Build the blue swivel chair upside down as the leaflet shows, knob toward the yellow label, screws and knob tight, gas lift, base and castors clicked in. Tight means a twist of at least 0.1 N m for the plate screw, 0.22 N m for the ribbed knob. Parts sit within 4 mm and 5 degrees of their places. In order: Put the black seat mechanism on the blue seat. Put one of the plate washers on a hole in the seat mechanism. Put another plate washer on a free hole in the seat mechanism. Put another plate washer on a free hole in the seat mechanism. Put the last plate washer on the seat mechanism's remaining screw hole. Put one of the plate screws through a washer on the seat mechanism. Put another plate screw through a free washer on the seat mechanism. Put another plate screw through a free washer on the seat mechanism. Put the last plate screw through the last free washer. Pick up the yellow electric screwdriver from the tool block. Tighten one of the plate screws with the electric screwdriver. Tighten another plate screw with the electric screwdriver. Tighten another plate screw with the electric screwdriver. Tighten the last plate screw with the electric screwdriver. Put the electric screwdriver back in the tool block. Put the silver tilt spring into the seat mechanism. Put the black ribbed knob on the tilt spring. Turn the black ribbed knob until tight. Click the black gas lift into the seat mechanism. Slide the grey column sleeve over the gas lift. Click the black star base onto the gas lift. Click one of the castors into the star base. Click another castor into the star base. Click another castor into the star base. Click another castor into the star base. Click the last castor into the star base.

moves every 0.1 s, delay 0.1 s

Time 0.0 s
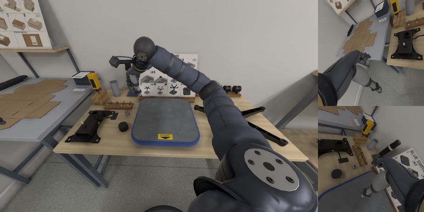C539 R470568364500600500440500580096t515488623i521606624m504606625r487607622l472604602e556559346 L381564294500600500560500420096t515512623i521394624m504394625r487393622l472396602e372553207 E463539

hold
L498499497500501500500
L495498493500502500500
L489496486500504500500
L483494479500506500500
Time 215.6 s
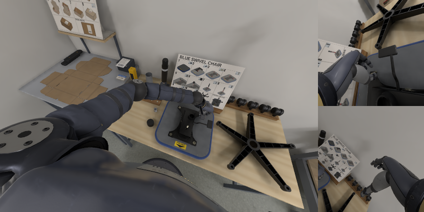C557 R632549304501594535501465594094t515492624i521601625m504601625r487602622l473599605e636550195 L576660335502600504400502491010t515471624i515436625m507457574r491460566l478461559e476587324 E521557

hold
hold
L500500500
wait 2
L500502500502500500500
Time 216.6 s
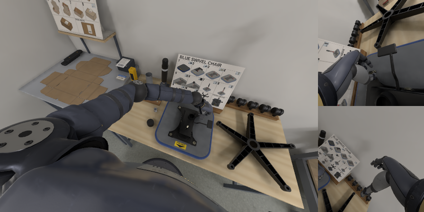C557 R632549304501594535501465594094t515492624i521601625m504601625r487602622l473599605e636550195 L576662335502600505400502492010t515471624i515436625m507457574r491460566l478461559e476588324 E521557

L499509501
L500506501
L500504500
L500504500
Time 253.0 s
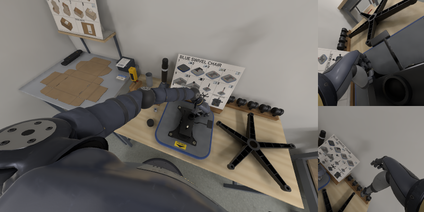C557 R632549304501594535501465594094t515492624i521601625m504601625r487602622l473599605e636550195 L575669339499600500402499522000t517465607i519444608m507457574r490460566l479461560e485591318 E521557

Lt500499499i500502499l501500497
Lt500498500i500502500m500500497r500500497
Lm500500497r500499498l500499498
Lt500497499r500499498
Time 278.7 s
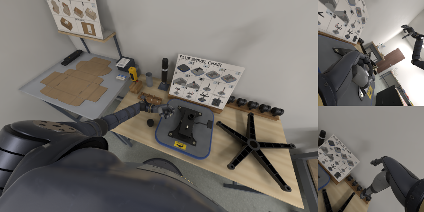C557 R632549304501594535501465594096t515488623i524603625m506606626r490540571l478538564e636550195 L520643323555488417417504445000t518461606i519446607m506456564r490458558l478458552e428619294 E521557

R497501500t500508501i500493500m500491499l501500497
R493503501499499500500t500511501i500489500m500488499
R485507503499498500500t500513501i500489500m500488500
R477512505498496500500t500512500i500490499m500487500
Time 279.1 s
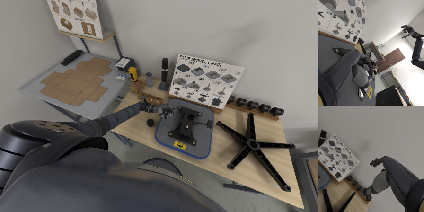C557 R631550304500594534500466594087t515495624i524596626m506598625r490540566l479539560e636550195 L520643323555488417417504445000t518461606i519446607m506456564r490458558l478458552e428619294 E521557

R468517506497495500500t500512500i500488500m500487500
R461521507496494500500t500512500i500488500m500488500 Lt501497499i500504498r499499499
R456524508496494500500t500512500i500487500m500488500
R455526509496493500500t500511500i500488500m500488500
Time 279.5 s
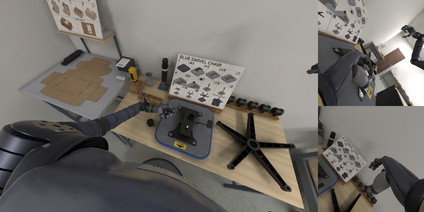C557 R618557307498595530494470595057t515510624i524581625m506583625r490540566l479539560e637553199 L520643323555488417417504445000t518461606i519446607m506456564r490458558l478458552e428619294 E521557

R455526509496493500500t500510500i500489500m500488500
R455525509496493499500t500509500i500495500m500495500
R455525508496493499500t500503500i500496500m500495500
R454525508496493499500t500504500
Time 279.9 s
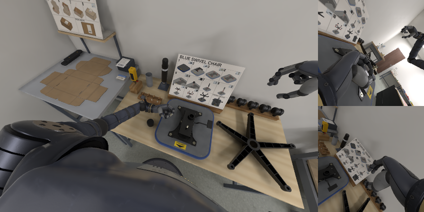C557 R598568310496597524484476596030t515523625i524568625m506569625r490540566l479539560e638559210 L520643323555488417417504445000t518462606i519447607m506456564r490458557l478458552e428619294 E521557

R454526509496493499500t500503499i500497499
R455525509496493499500t501514496i499493498m500494498r500500498l500500498e494516538
R455525508496493499500t500504500i500498500m500498500r499500500l500500499
R454525508497494499500t501508499i500497500m500496499r500500498l500500499
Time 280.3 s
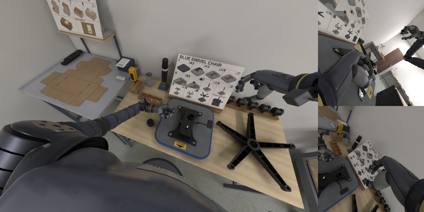C557 R578579314496598517473482595020t515530623i523564624m506565625r490540566l479539559e636567226 L520643323555488417417504445000t518462606i519447607m506456564r490458557l478458552e428619294 E521557

R454526508497494499500t499494502i501504501m500503501r500500501l500500501
R454526508496493499500
R454525509496493499500
R454525509496493499500
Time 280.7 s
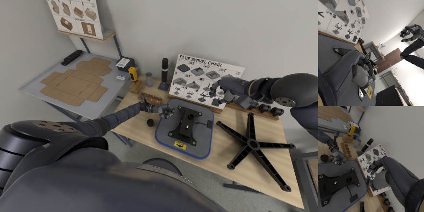C557 R558591317496599512464488592020t515530624i524565625m506565625r490540566l479539559e629575244 L520643323555488417417504445000t518461606i519447607m506456564r490458557l478458552e428619294 E521557

R455525508497493498500
R455526508497493498500
R455526508497494499500
R457525508497494499500
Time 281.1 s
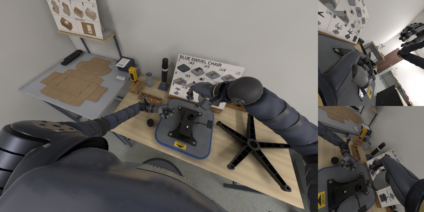C557 R538602320498600506454494589023t515528624i524566625m506566625r490540566l479539559e618583260 L520643323555488417417504445000t518461606i519447607m506456564r490458557l478458552e428619294 E521557

R462523507497494498500e474509523
R470520505498495498500e479506517
R479516503499497499500
R488511502
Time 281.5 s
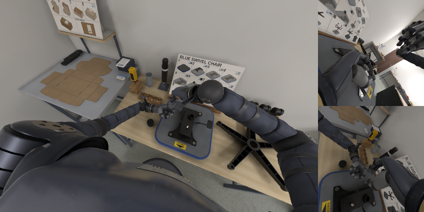C557 R522612323500600501446500584023t515528624i524566625m506566625r490540566l479539559e606587270 L520643322555488417417504445000t518461606i519447607m506456564r490458557l478458552e428619293 E521557

R495507501
hold
L500500500
hold
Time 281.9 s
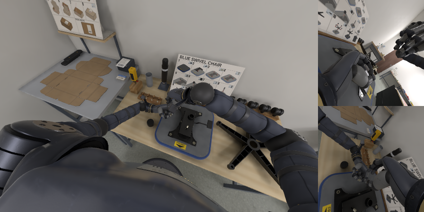C557 R519616324500600500446500584023t515528624i524566625m506566625r490540566l479539559e603589271 L520643323555488417417504445000t518461606i519447607m506456564r490458557l478458552e428619294 E521557

hold
hold
R500503500500499500500
R500508500
R500515499
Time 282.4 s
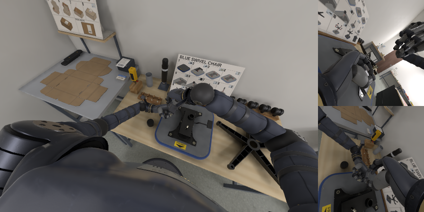C557 R519617324500600501445500584023t515528624i524566625m506566625r490540566l479539559e603589271 L520643323555488417417504445000t518461606i519447607m506456564r490458557l478458552e428619294 E521557

R500520499
R499522499
R500521499
R500516499
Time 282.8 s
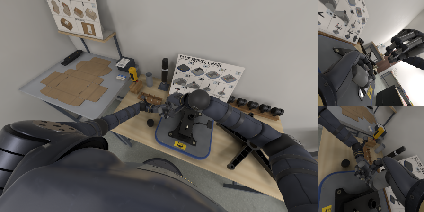C557 R518625323500600500445500583023t515528624i524566625m506566625r490540566l479539559e603593268 L520643323555488417417504445000t518462606i519447607m506456564r490458557l478458552e428619294 E521557

R500511500499499501500
R499505500
R500502500500500500500
Lt500496498
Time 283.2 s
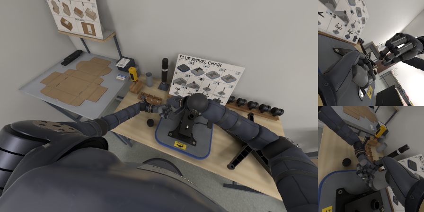C557 R518629323500600499444500583023t515528624i524566625m506566625r490540566l479539559e603595266 L520643323555488417417504445000t518462606i519447607m506456564r490458557l478458552e428619294 E521557

hold
hold
L500500500499500498500
L500500500497500497500
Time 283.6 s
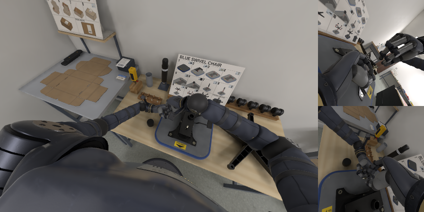C557 R519629323500600500444500583023t515528624i524566625m506566625r490540566l479539559e603595266 L520643323554488417417504445000t518462606i519447607m506456564r490458557l478458552e428619294 E521557

L501500500494500496500e509506494
L500500499492500495500
L501501499491500494500e515508491
L500500500492500494500
